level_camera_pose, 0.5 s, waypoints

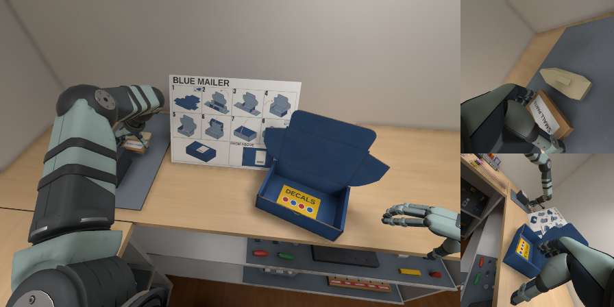R 362 429 167, -19 97 18, -71 -26 66, 81, tips 12 -10 103, 18 89 104, 3 89 106, -11 90 102. L -359 554 560, 0 100 -1, 97 0 -23, 81, tips 13 13 102, 18 -87 105, 3 -84 105, -10 -85 102. Base. Head 28 47. Camera 1414, 0 73 68, 100 0 0
R591607292481597518429474566081t500500500i500500500m500500500r500500500 L410638390500600499597500477081t500500500i500500500m500500500r500500500 B500500500 E500500

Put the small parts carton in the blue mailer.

Ri500500501 L410634390499600499597500476071t497491502i500507502m500507500r500503501 B501500500
